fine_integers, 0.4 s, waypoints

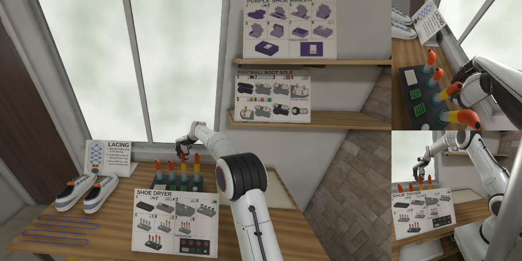R 777 306 264, 1 1 -100, 77 64 1, 27, tips 21 38 177, 33 86 178, 9 88 178, -15 61 79, -31 59 72. Base. Camera 34 165 853, 88 7 -46, 8 -100 0
77720,30613,26428,13399,28401,247,2729,2119,3842,17660,3341,8606,17780,878,8794,17795,-1467,6125,7928,-3120,5910,7210,0,0,0

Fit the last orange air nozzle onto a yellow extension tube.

77743,30616,26096,13403,28401,258,1212,2119,4641,17460,3341,8306,17680,878,8394,17595,-1503,6176,7888,-3049,5902,7210,4,-23,-1
